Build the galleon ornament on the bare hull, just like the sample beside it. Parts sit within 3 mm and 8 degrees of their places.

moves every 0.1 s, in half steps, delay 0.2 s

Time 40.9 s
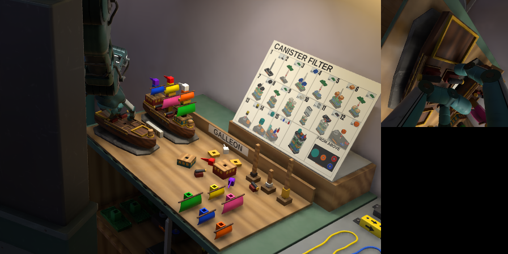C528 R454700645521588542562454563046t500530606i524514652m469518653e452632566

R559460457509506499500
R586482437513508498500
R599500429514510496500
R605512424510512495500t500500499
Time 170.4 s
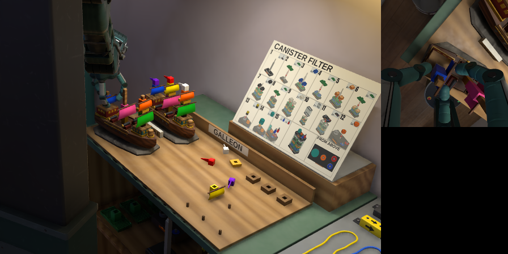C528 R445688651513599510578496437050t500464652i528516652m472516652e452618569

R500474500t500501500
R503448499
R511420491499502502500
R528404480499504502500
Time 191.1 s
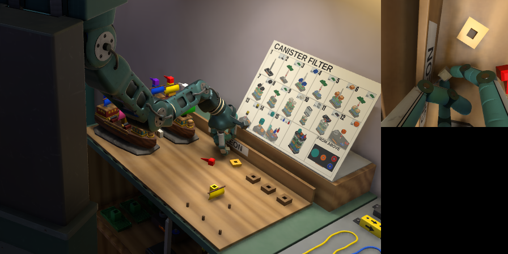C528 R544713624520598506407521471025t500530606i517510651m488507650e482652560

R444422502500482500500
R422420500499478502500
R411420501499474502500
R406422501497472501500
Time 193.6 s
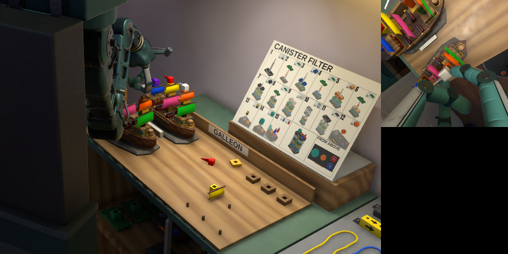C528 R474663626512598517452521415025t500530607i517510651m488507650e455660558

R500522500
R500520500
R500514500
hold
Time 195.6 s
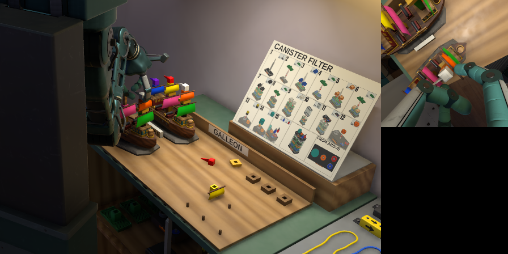C528 R473670626515598515457520412039t500530606i524514652m477513651e454662554

R503476499t500500499
R509456493501502503500
R535464468502512507500
R567486443502524511500t500500501
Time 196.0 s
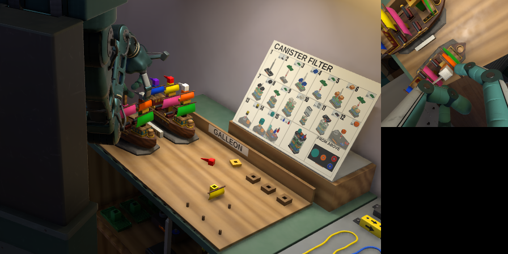C528 R473667626515598515457520412041t500530606i524514652m475515653e454662555

R596516444499540515500t500500501
R610538464493552514500
R613554493486558510500
R612558512482560504500t500500499
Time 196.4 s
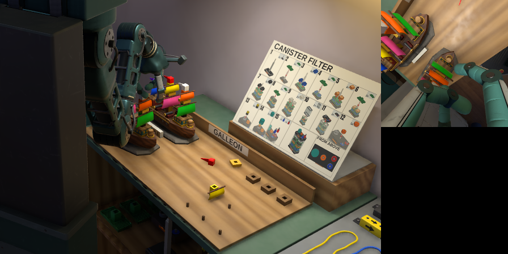C528 R490667616509599512434515426041t500530607i524514652m475515653e463662554

R610564513487560502500
R608568499496558501500
R606570486503554499500t500500501
R609568479506554502500t500500501
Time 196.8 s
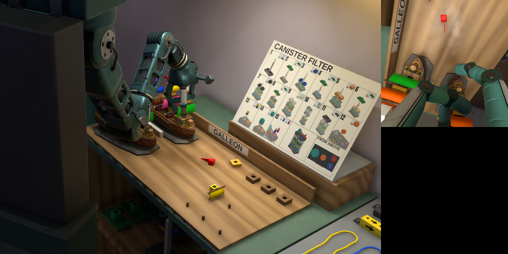C528 R513680617507600499409506458041t500530606i524514652m475515653e471658557

R612564477505554504500
R612560476504552506500
R608556470502550505500t500500499
R601552465501548504500
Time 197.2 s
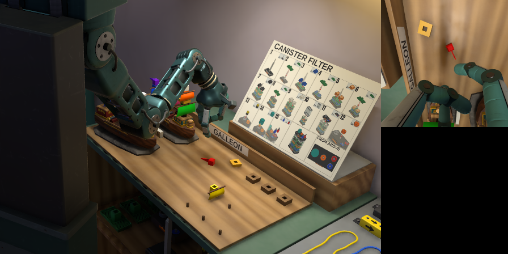C528 R532692612504600499401504490041t500530607i524514652m475515653e478655557

R574546471501536503500
R541540480501520503500
R514524490500508500500t500500501
R503508497
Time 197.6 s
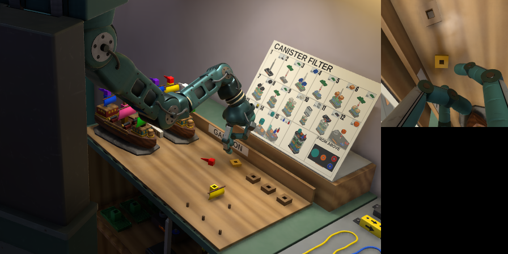C528 R550702606500600500402500520041t500530606i524514652m475515653e490648559

hold
Rt500500499
Rt500488520i494497501m507496500
Rt500451544i499500501m502499500
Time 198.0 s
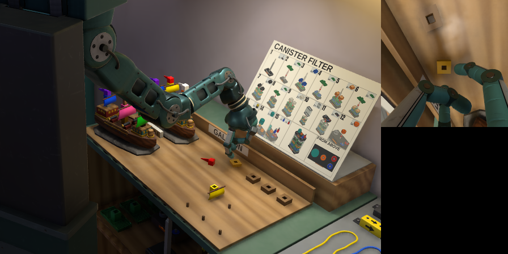C528 R551704605500600500402500522041t500530607i524514652m475515653e491647559

Rt500441543i504502500m498501500
R499500502
Rt500478506
Rm498501500
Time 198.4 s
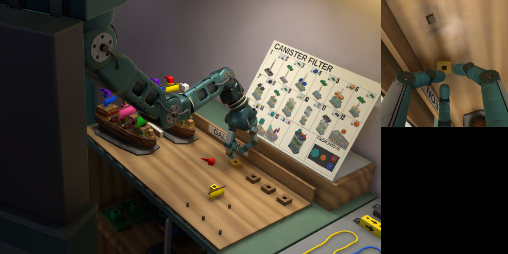C528 R551704605500600500402500522032t500483650i524514653m476514653e491648559

Rt500498500
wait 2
R500502500t500499500
R500508500
R500522500
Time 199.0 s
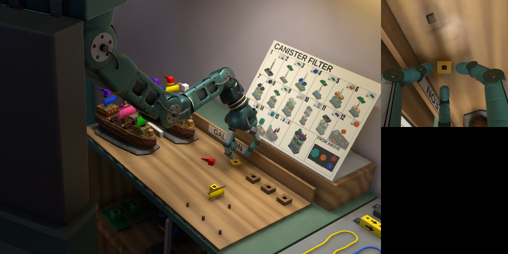C528 R551704605500600500402500522045t500469652i527516652m473515653e491647559

R502536501
R500546500
R500544500
R500528500
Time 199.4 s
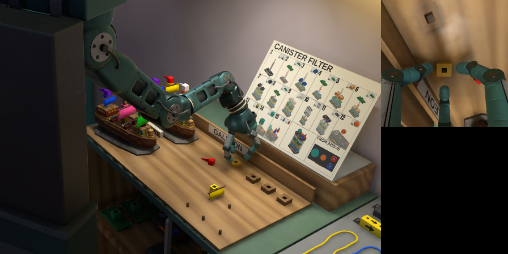C528 R551708605500600499402500521046t500469652i527516652m473515653e492647559

hold
hold
R501502498500500500500t500502500i498499500m502499500
Rt500505500i496498500m504498500
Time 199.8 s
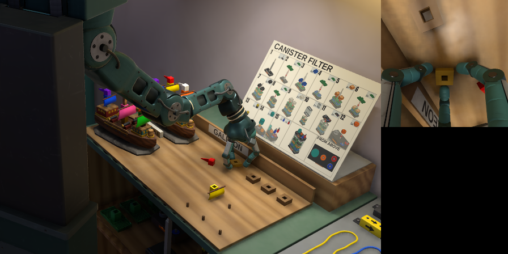C528 R551714606500600500402500521045t500469652i527516652m474515652e492646560

hold
Rt500505500i496498500m504498500
Rt500505500i496498500m504498500
Ri496498500m504498500
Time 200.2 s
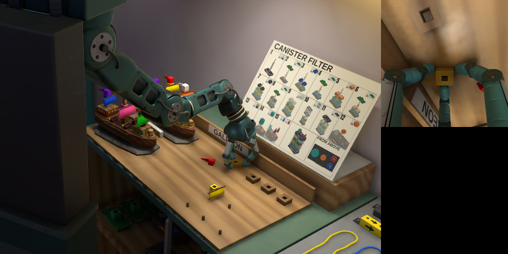C528 R551714605500600500402500521038t500473652i524514652m476514652e492647559

Rt500499500i500500501m504498500
Rt500502499i497498499m503498499
Rt500506498i493496497m506496497
Rt500510496i488493495m509495495
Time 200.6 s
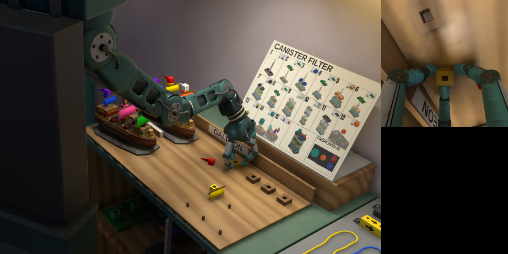C528 R551714605500600500402500521034t500475653i523513653m479512653e492646559

Rm509495496
hold
hold
R500498500t500507497i492494496m506496497
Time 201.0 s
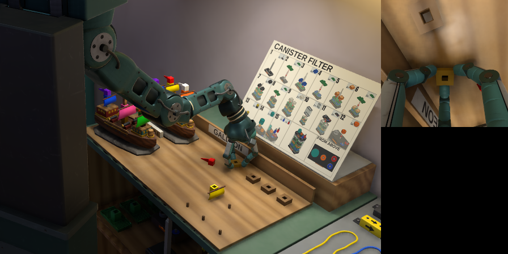C528 R551714605500600500402500521031t500477652i522512652m480511651e492647559

R500486500t500505498i493495497m505497498e498486499
R500468500i493495497e498468499
R501450503i493495497e500456500
R500444500t500506498i493495497e499458497
R500450500e499458497
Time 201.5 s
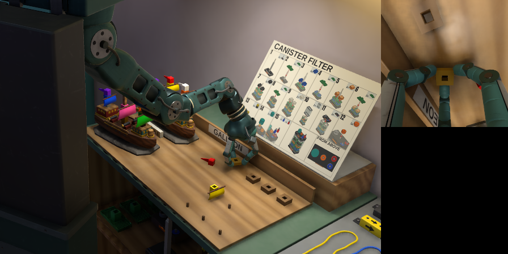C528 R552711605500600500402500521031t500476652i522513652m480511652e492644559

R498456499e499458497
R500460500i494495497m504497498e500458500
R500460500i494495497e500458500
R500460500i494494497e500458500
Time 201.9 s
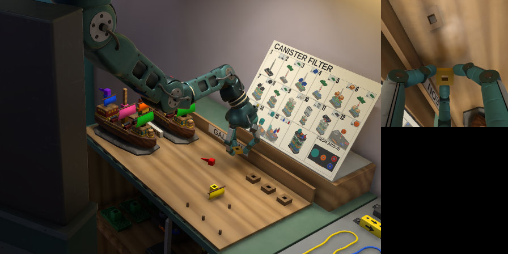C528 R551701605500600500402500521031t500476652i522513652m480511652e492635559

R500464500i494494497m505497498e500458500
R500478500i494494497e502464501
Ri494494497e500480500
Ri494494497
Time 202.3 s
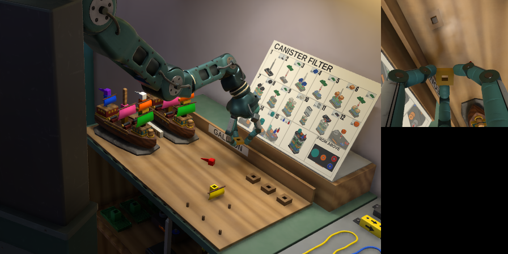C528 R551692605500600500402500521031t500476652i522513652m480511652e492625559

Ri494494497
Ri494494497m504497498
Ri494494497m504497498
R488494504500498500500i494494497m504497498
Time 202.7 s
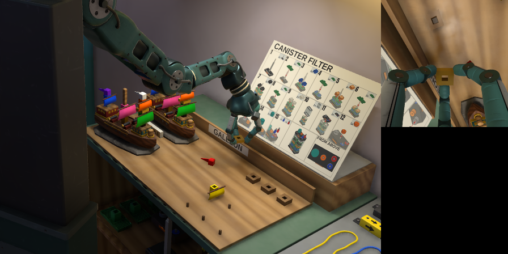C528 R552692605500600500402500521031t500476652i522513652m480511652e492624559

R469486510500494500500i494494497m504497498
R444474521500490500500i494494497m504497498
R420464529500486500500i494494497m504497499
R403456536500484500500i494493497m504497499
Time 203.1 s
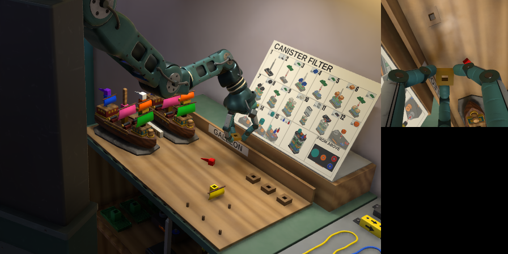C528 R548690607500600500402500519031t500476652i522513652m480512651e490626559

R396454536500482500500t500507498i493493497m505496498
R396452538499482502500t500508497i492492496m507495497
R396452538499482502500t500509497i491491495m508494496
R398452539499482502500i491491495m508495496
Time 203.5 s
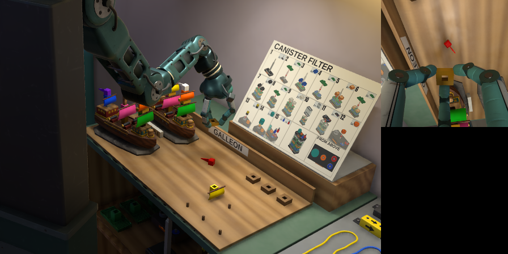C528 R528681614501600500400501507031t500476652i522513652m480512652e479632558

R398452539499482502500i491491496m507495497
R396452538499482502500i491491496m507495497
R396452538500482500500i491491496m507495497
R396452538500482500500i491491495m507495497
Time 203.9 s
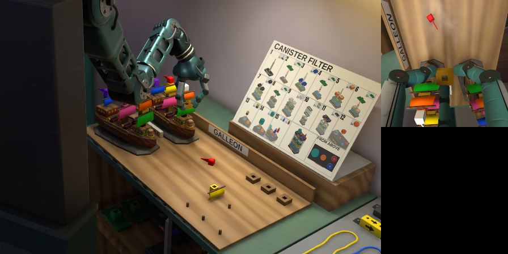C528 R507671622500600500400500495031t500477652i522512652m480511652e470633560

R397452540499482502500t500506498i494493497m503497499
R395460540499482502500i494493497m503497499
R393472539499482502500i494493497m503497499
R391490538500482500500i494493497m503497498
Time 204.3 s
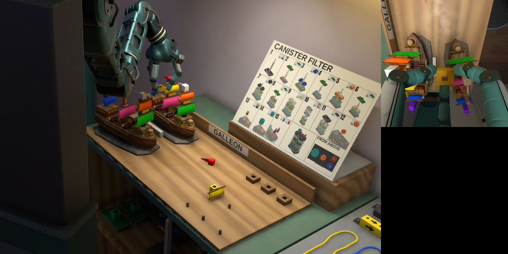C528 R486662629501600500402501482031t500476652i522512652m480511652e461631566

R396502538500482500500t500507497i494493497m503497498
R418518529500486500500i494493497m503497498
R451530519501492503500i494493497m503497499
R480530508i494492496m504497498
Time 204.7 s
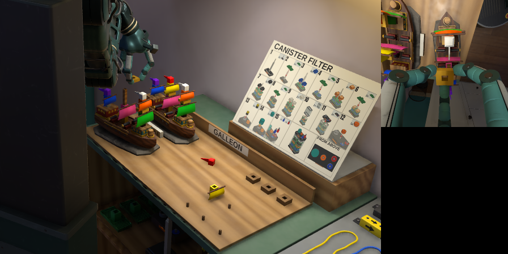C528 R464660637501600500405501469031t500477652i522513652m480512652e451628570

Ri493492496m504497498
Ri493492496m504497498
Ri494492497m504497499
R500500500i494493497m503497499
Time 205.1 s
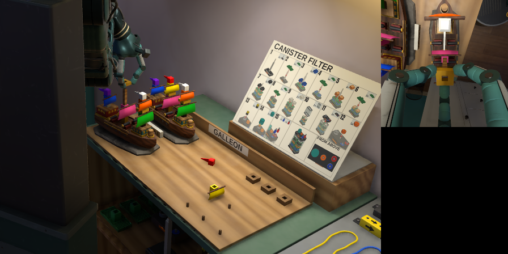C528 R460664639500600500405500467031t500477652i522513652m480512651e448628571

R498508499499500497500i494493497m503497499
R497518501498498495500i494493497m503497498
R497524501i494493497m503497498
R500520500499500497500i494493497m503497499
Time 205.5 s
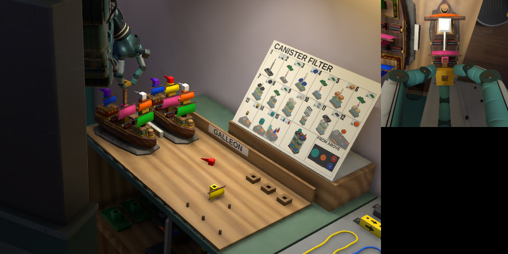C528 R459665639501600500405501467031t500477652i522513652m480512652e448628570

R500522500i494493497m503497499
R500528500i494493497m503497499
R500540500i494493497m503497499
R500548500i494493497m503497499
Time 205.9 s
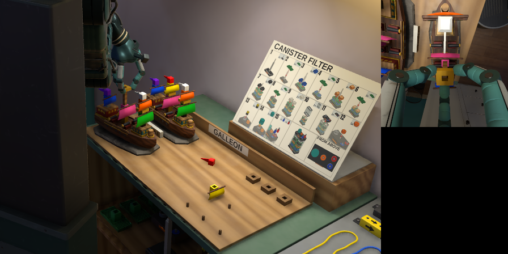C528 R459671639503600499406502467031t500477652i522513652m480512652e447628570

R500550500i494493497m503497499
R501544498i494493497m503497498
R501530498i494493497m503497498
Ri494493497m503497498
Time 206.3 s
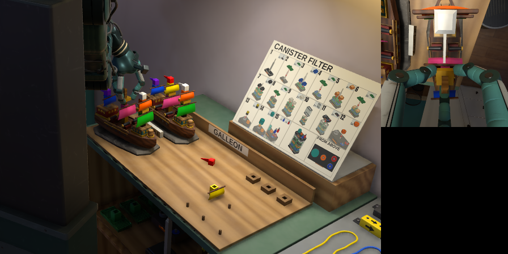C528 R459680639503600499406502467031t500477652i522513652m480512652e447629569

Ri494493497m503497499
Ri493492497m503497499
Ri494493497m503497499
Rt500503499i497496499m502498500
Rt500499500i500500499m500500499
R500498500i501500500m499501500
Rt500498500i501501500m498501500
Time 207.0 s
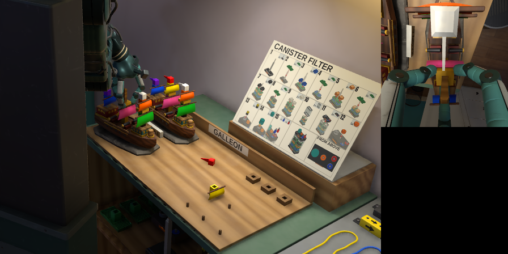C528 R459682639503600499406502467032t500477652i522513652m480512652e447630568

R499486502t500498500i502501500m498501500
R499464502t500497500i503502500m497502500
R503430499t500491500i508504500m492505500
R504404495i506503500m492504501
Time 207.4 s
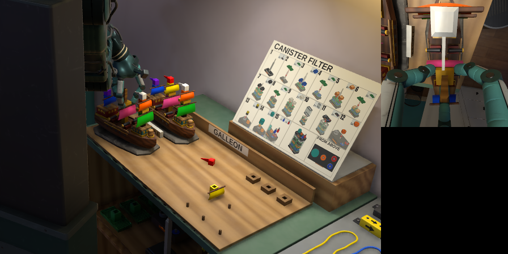C528 R459681639503600499406502467036t500474652i524514652m478513652e447630568

R526406475500502500500
R556432443499504502500
R580462416499506502500t500499500m498501500
R587474408499506502500
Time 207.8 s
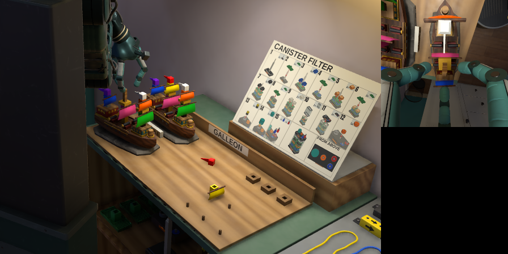C528 R461665637503600500406502467052t500466652i530517652m471517652e448629569

R588492406498508499500
R587512409498508499500
R581536412498506499500
R579550418500506500500
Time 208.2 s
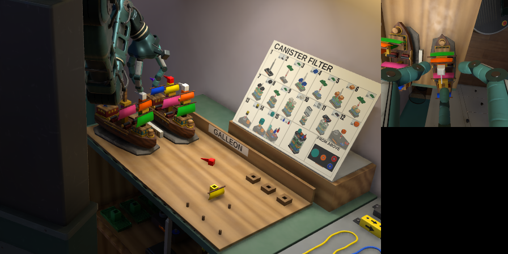C528 R478659620501600500404501472054t500465652i530517652m469518652e456636559

R578558417500506500500
R579558418500506500500
R578558417498506499500
R578558417500506500500
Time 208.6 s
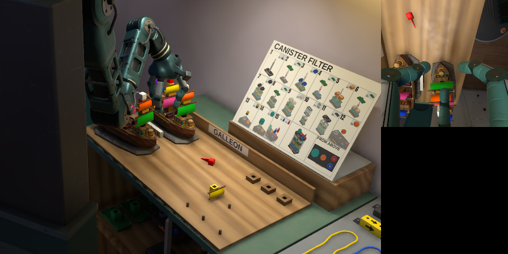C528 R496669600501600500403501476054t500465652i530517652m469518652e462645540

R577558419500506500500
R577556419500506500500
R577558419500506500500
R578558417501506498500
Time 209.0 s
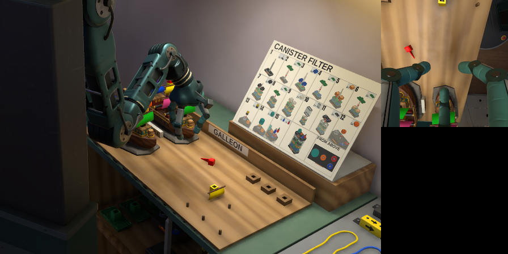C528 R510679585500600500402500480054t500465652i530517652m469518652e462648530

R574558420501506498500
R572556421
R555554441500504500500
R531552466
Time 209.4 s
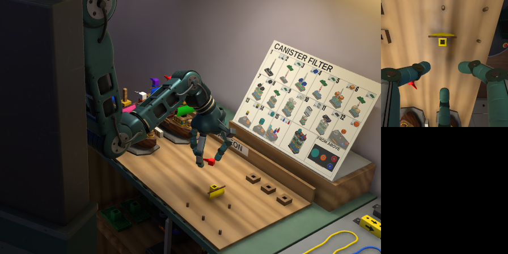C528 R526691569500600500401500484054t500465652i530517652m469518652e462649522

R512540489499502497500
hold
hold
hold
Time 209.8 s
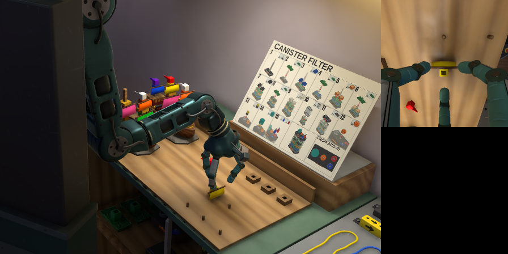C528 R534702560500600500401500486054t500465652i530517652m469518652e463650520

R500502500
R502520501
R502538501
R502546501
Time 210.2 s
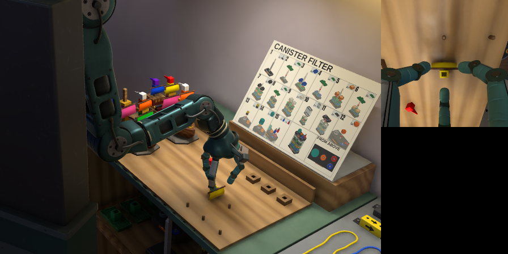C528 R534702560500600500401500486054t500465652i530517652m469518652e463650520

R500544500
R500528500
hold
hold
